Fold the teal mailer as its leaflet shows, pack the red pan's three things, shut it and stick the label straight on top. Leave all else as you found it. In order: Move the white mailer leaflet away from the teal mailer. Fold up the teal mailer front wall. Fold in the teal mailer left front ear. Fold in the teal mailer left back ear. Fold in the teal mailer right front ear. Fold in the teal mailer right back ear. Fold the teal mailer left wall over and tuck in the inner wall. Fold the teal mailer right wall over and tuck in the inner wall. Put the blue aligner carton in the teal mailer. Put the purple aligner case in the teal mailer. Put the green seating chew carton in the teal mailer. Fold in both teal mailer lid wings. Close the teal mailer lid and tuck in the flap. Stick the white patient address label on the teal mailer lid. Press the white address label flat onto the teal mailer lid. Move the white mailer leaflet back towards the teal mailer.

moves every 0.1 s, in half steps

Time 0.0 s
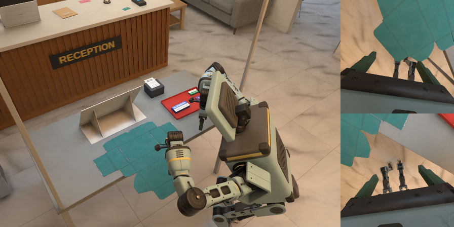C544 R559792535501600500522499597110e580749608 L514801463500600500522500597110e531758389

hold
R500496500e492510500 L500494500e496506501
R500484500e477524497 L500482500e491514504
R500470500e468526493 L500470500e489510507
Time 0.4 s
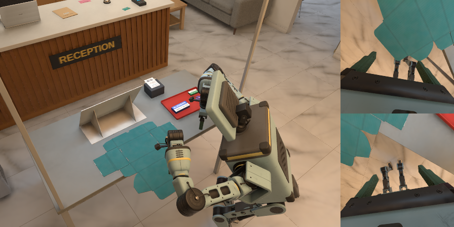C544 R559789535500600500522500597110e578752608 L514798463500600500522500597110e530760389

R500458500e469516491 L500458500500500502500e490500509
R502446500500500502500e474502485 L500446500e492490510
R502452500e480494486 L500450500e494486510
R500456500e487488489 L500456500e496480509
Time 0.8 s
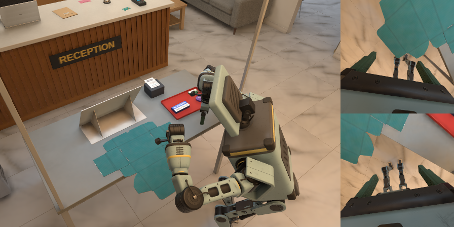C544 R559778535499600500522500598110e572753605 L514787463499600500522500597110e529758391

R500462500e491484490 L500462500e499476504
R500460500e491482490 L500460500e499476506
R502458500e491480488 L500456500e499474506
R500456500e493478489 L500454500e502472508
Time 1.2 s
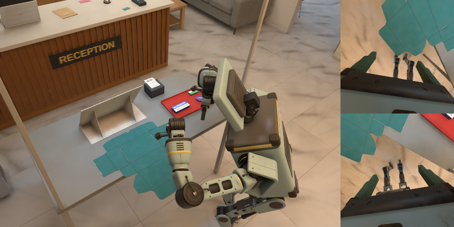C544 R559769535499600500522500598110e570749603 L514777463499600500522500597110e528752393

R500456500e500472492 L500456498e502474508
R500462500e505464495 L500462500e504476507
R498472500e510466500 L500474500e504482507
R498488500500500498500e509480502 L498490500e502500508
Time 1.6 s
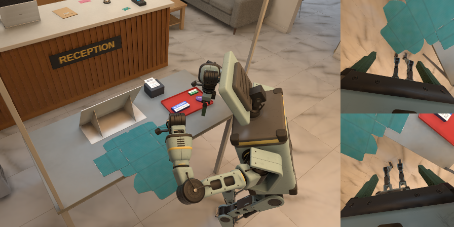C544 R559762535500600500522500598110e572742602 L514770463499600500522500597110e529747394

Re502496501 L498502500500500498500e498512509
R498502500
hold
hold
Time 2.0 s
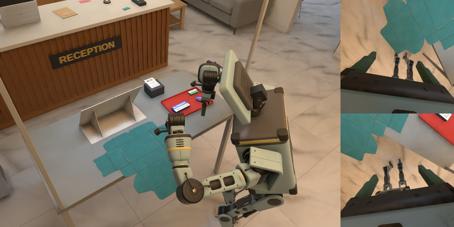C544 R559762535500600500522500598110e572742602 L514771463500600500522500597110e529749395

hold
L500498500
B501503499
B503506498
B505508497
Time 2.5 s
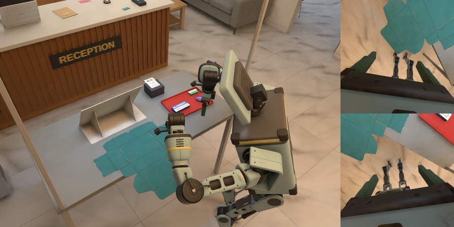C544 R559762534500600500522500597110e571742601 L513771462500600500523500597110e528749394

B506511496
B508514494
B509517493
B511519492
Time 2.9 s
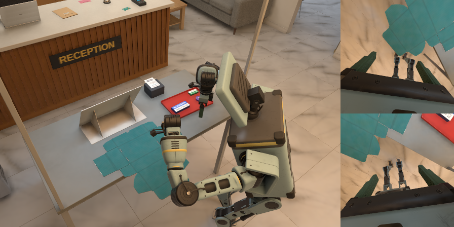C544 R555762530500600500524500597110e569742597 L508771459500600500524500597110e522749391

B512521492
B513524491
B514526490
B516528488
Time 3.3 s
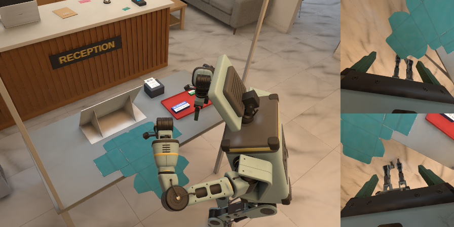C544 R548762524500600500527500596110e564742591 L500771454500600500527500596110e512749386

B517530488
B518532487
B519533487
B519535486
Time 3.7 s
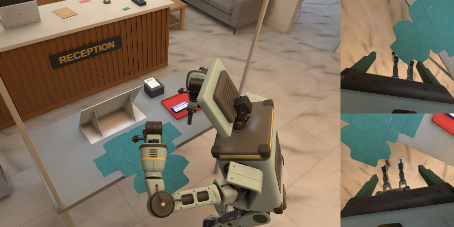C544 R539762516500600500530500595110e557742582 L488771448500600500531500595110e497749379

B520536486
B521537485
B521538485
B522539484
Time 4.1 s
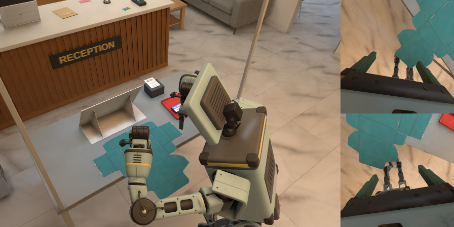C544 R528762507500600500535500594110e549742572 L474771441500600500535500594110e480749372

B522539484
B522539484
B522540484
B522540484
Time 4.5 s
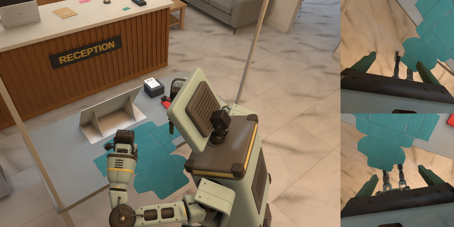C544 R516762497500600500539500592110e540742561 L459771435500600500539500592110e461749365

B522539485
B522538485
B521538485
B521537485
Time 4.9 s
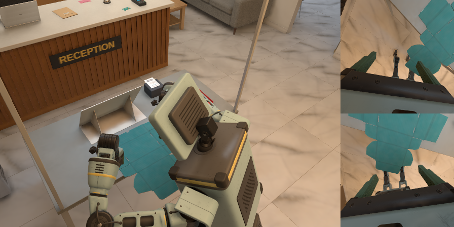C544 R503762489500600500543500590110e531742552 L443771429500600500543500590110e442749359

B520536486
B519534487
B518533487
B518531487
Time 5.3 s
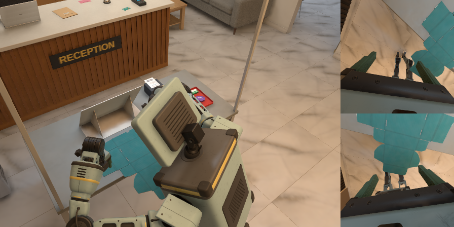C544 R491762481500600500547500588110e522742543 L429771424500600500547500588110e426749355

B517530488
B515528489
B514525490
B513523491
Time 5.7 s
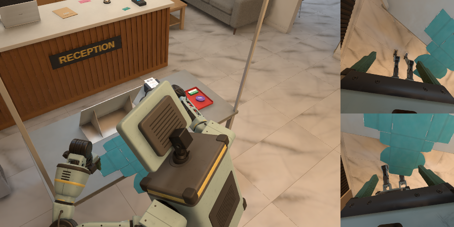C544 R482762476500600500550500587110e514742537 L417771421500600500550500587110e412749352

B511521492
B510518493
B509515494
B507513495
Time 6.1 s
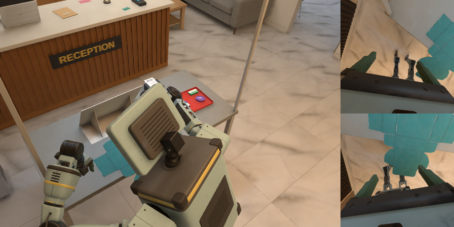C544 R475762472500600500552500585110e509742533 L410771419500600500552500585110e403749350

B505510495
B504507497
B503505498
hold
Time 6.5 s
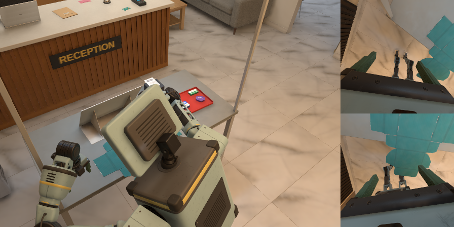C544 R473762471500600500553500585110e507742531 L407771418500600500553500585110e399749349

hold
B500501500
B501502499
B502503499
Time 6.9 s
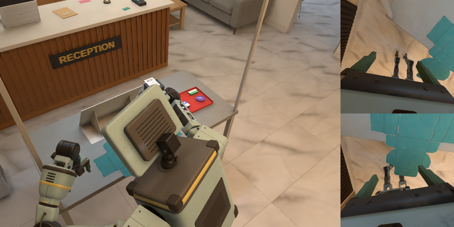C544 R473762471500600500553500585110e507742531 L407770418500600500553500585110e398749349

B503504498
B503505498
B503506498
B503507498
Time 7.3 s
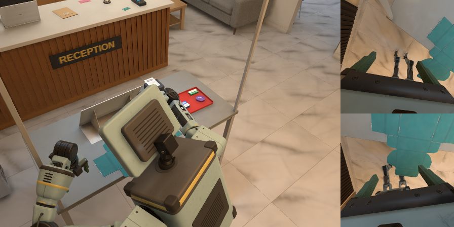C544 R471762470500600500553500585110e505742530 L404771418500600500554500584110e396749349

B504507497
B504508497
B504508497
B505508497
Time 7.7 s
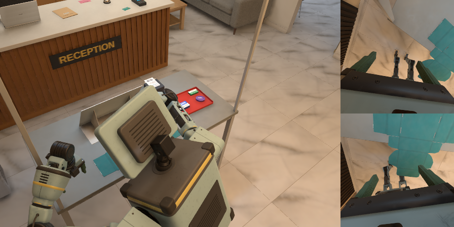C544 R468762469500600500554500584110e503742528 L401771417500600500554500584110e392749348

B505509496
B505509496
B505509496
B505509496
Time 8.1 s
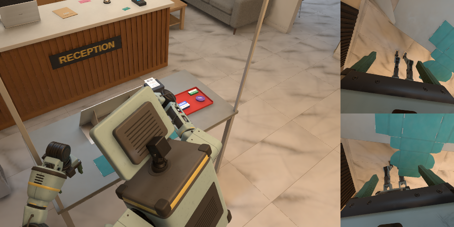C544 R465762467500600500555500583110e501742526 L397771416500600500555500583110e388749347

B505510496
B505510497
B505509497
B505509496
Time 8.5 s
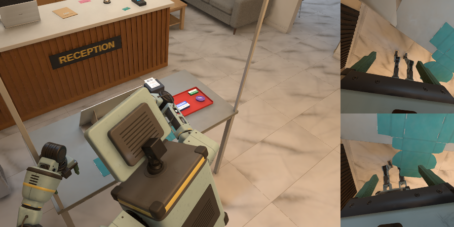C544 R462762466500600500556500583110e498742524 L393771415500600500556500583110e383749346

B505508496
B504508497
B504507497
B504507497
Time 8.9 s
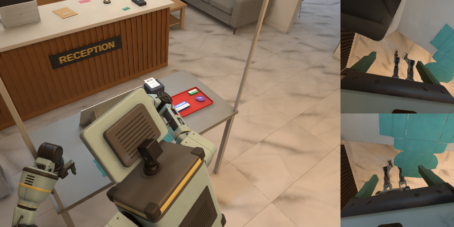C544 R459762465500600500557500582110e496742522 L390771415500600500557500582110e379749346

B504506498
B503506498
B502505498
B502504498
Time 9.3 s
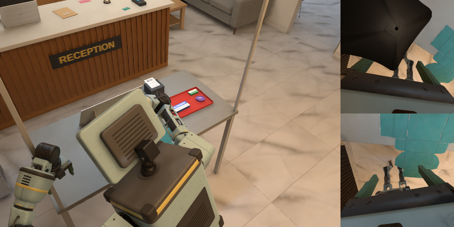C544 R457762464500600500557500582110e494742521 L388771414500600500558500582110e376749346

B502503499
B501502499
hold
B500501500
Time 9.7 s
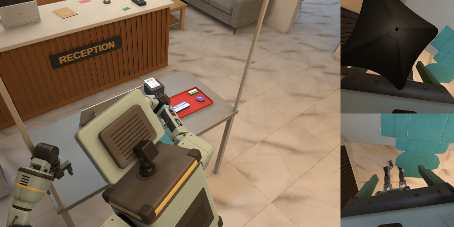C544 R456762463500600500558500582110e494742521 L387771414500600500558500582110e375749346

hold
B501501500
B502502499
B502503498
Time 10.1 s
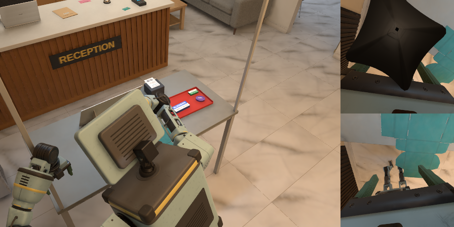C544 R456762463500600500558500582110e493742521 L386771414500600500558500582110e374749346

B502504498
B502505499
B502505499
B502504498
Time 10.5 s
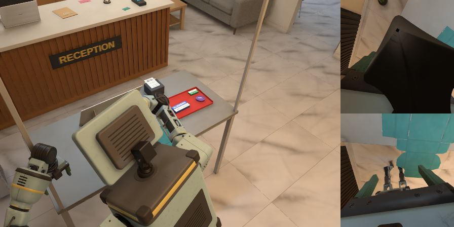C544 R454762462500600500558500581110e492742520 L385771413500600500558500581110e372749345

B503504498
B502504498
B502503499
B501502499
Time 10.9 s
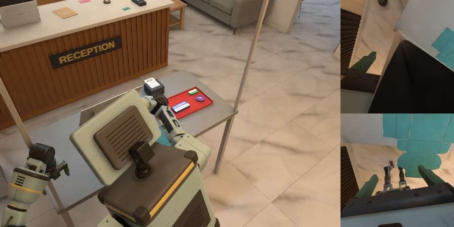C544 R453762462500600500559500581110e491742519 L383771413500600500559500581110e370749345

B501502499
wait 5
L500500500
hold
hold
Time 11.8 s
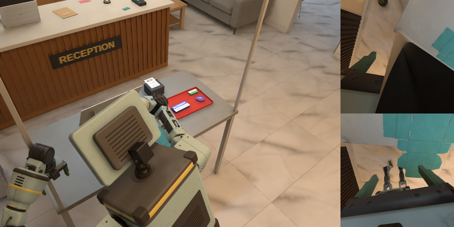C544 R452762462500600500559500581110e491742519 L383771413500600500559500581110e370749345

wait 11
E491498
E470492
E438483
E405474
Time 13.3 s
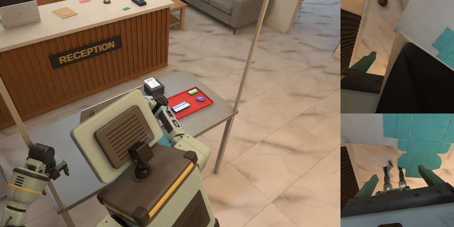C544 R452762462500600500559500581110e491742519 L383771413500600500559500581110e370749345

E377467
E360462
E354460
E361462
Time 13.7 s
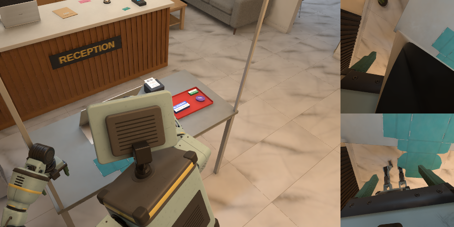C544 R452762462500600500559500581110e491742519 L383771413500600500559500581110e370749345

E380467
E408475
E444485
hold
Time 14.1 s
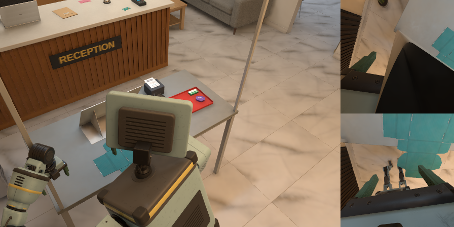C544 R452762462500600500559500581110e491742519 L383771413500600500559500581110e370749345

hold
hold
hold
hold
hold
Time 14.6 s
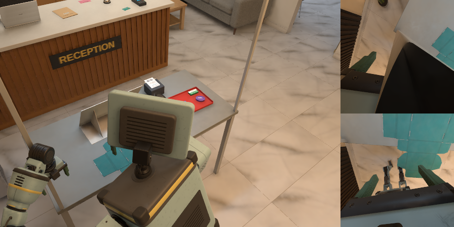C544 R452762462500600500559500581110e491742519 L383771413500600500559500581110e370749345

L512512459500500500487e503484448
L523526417500500500475e509474398
L529530398e519470377
L529532398500500500483e528476382
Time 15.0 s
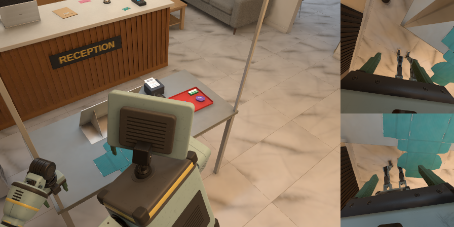C544 R452762462500600500559500581110e491742519 L387776396499600500559500581078e372745328

L528528402e533492389
L528532402500500498487
L528530402
L527526408
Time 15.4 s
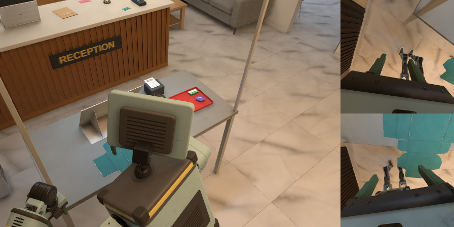C544 R452762462500600500559500581110e491742519 L393782375500600501559500581060e380746304

L518516443
L506506482
hold
L498500502
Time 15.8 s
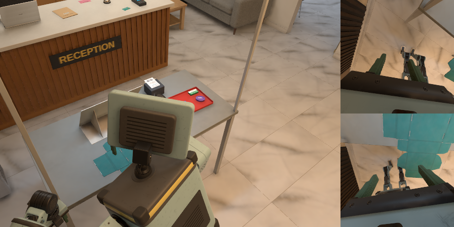C544 R452762462500600500559500581110e491742519 L395784371500600500559500581060e385748296

hold
hold
hold
L498500500
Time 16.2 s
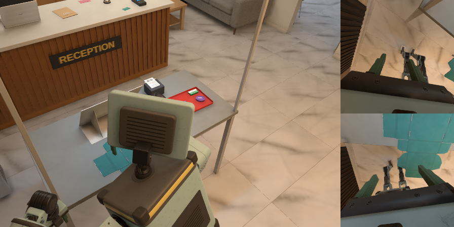C544 R452762462500600500559500581110e491742519 L395783371500600500559500581060e385748296

hold
L500500498
hold
hold
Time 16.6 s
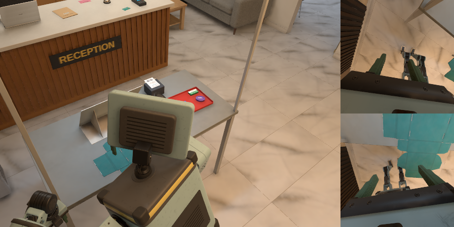C544 R452762462500600500559500581110e491742519 L395783370500600500559500581060e385748296

E507503
E527512
E558525
E592540
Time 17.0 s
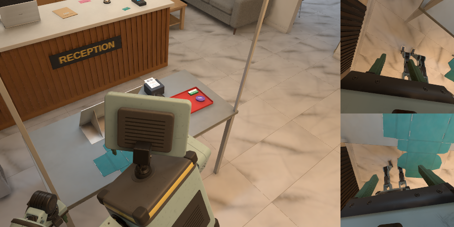C544 R452762462500600500559500581110e491742519 L395783370500600500559500581060e385748296

E620552
E639560
E646563
E640561
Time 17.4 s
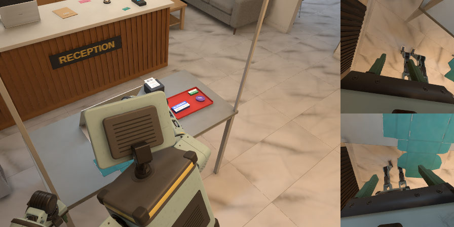C544 R452762462500600500559500581110e491742519 L395783370500600500559500581060e385748296

E623553
E595541
E560526
hold
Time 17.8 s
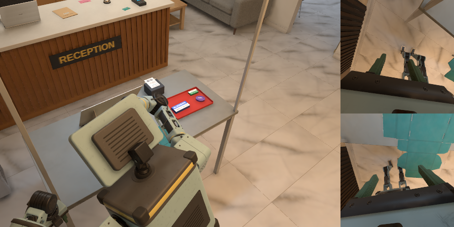C544 R452762462500600500559500581110e491742519 L395783370500600500559500581060e385748296

hold
hold
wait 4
B500499500
B499498500
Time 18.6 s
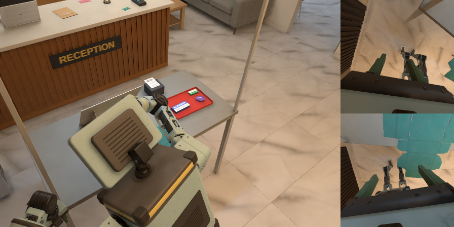C544 R452762462500600500559500581110e491742519 L395783370500600500559500581060e385748296

B498496499
B497494498
B497492498
B496490498
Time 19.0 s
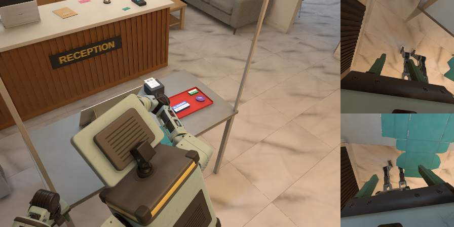C544 R455762463500600500559500581110e494742520 L397783372500600500559500580060e387748298

B495488498
B494486498
B493484497
B493483496
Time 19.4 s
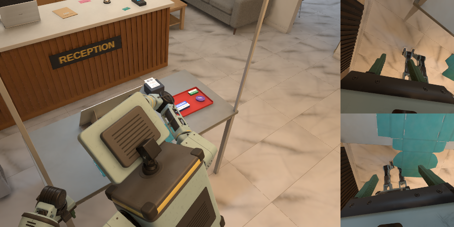C544 R461762467500600500560500580110e500742524 L402783376500600500560500580060e392748302

B492481496
B491479496
B491478496
B490476496
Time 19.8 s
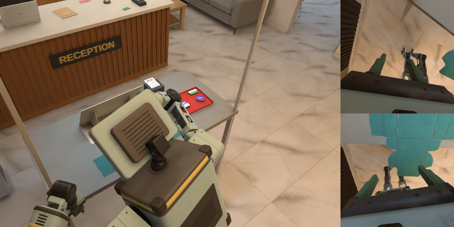C544 R470762472500600500561500580110e510742528 L411783382500600500561500579060e399748308

B489475495
B488473494
B488472494
B488470494
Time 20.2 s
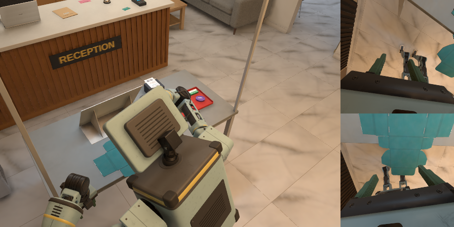C544 R483762479500600500562500579110e523742535 L422783390500600500562500578060e409748316

B487469494
B486468494
B486467494
B486465493
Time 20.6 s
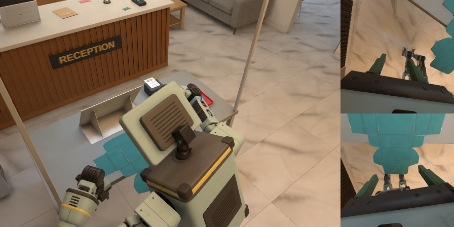C544 R497762487500600500563500577110e539742542 L435783399500600500564500577060e420748326

B485464493
B484464493
B484463493
B484462492
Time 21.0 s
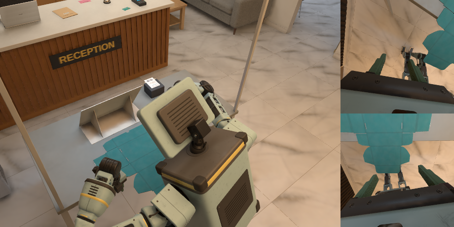C544 R512762495500600500565500576110e557742550 L448783408500600500565500576060e434748336

B483461492
B483461492
B483460493
B483460493
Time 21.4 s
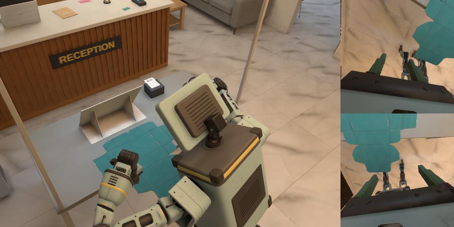C544 R533762505500600500567500574110e577742558 L467783420500600500567500574060e449748347

B483460492
B483459491
B483459492
B483459492
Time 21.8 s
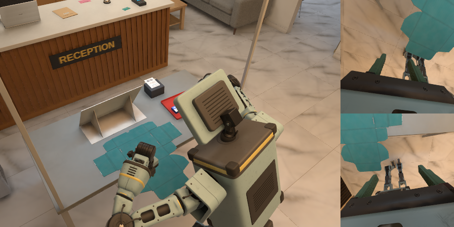C544 R553762514500600500569500573110e598742566 L484783431500600500569500573060e464748358

B482459492
B482460492
B483460492
B483460492
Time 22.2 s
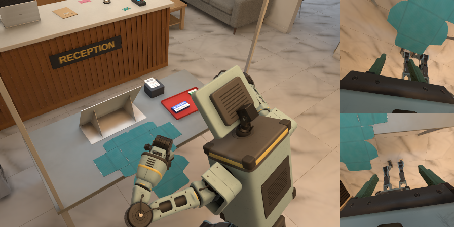C544 R573762522500600500570500571110e619742573 L502783441500600500571500571060e480748369

B483460492
B483461493
B484461493
B484462493
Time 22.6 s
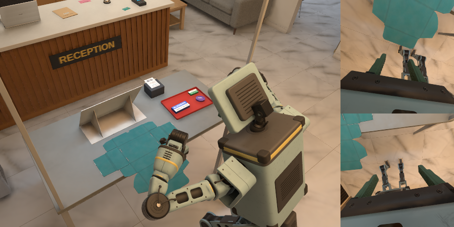C544 R592762530500600500572500570110e639742579 L519783450500600500572500569060e496748379

B484463492
B484464492
B485464493
B486465494
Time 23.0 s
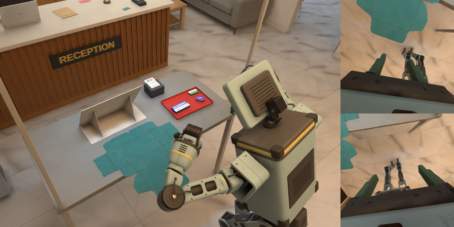C544 R610762537500600500573500568110e659742585 L535783458500600500574500568060e511748388

B486467494
B486468493
B487469494
B487470494
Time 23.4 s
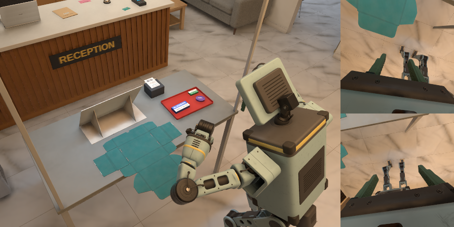C544 R626762542500600500575500566110e676742590 L550783465500600500575500566060e524748395

B488472494
B489473495
B490475495
B490476495
